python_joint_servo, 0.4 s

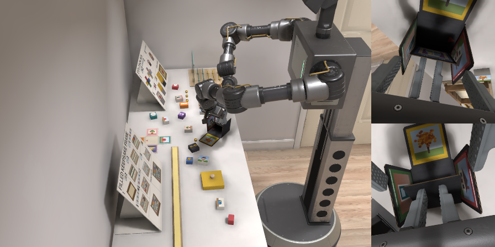R joints 78 28 -114 110 -41 -27 105, 470 -104 67, 22 32 -92, 81 -58 -1, 20. L joints 77 -1 -101 63 -60 21 30, 492 -76 103, -31 -42 -86, 81 -59 -1, 96. Torso joints 827. Base. Camera 604 1580 1321, 3 -80 -60, -100 -2 -2
right.servo_j([1.359, 0.496, -1.984, 1.917, -0.722, -0.478, 1.841])
right.gripper.move(0.020)
left.servo_j([1.342, -0.020, -1.760, 1.091, -1.044, 0.361, 0.524])
left.gripper.move(0.096)
torso.move(0.827)
base.move(0.000, 0.000, 0.000)

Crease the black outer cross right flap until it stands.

right.servo_j([1.214, 0.562, -1.995, 1.857, -0.360, -0.528, 1.527])
left.servo_j([1.337, -0.018, -1.761, 1.092, -1.038, 0.355, 0.522])
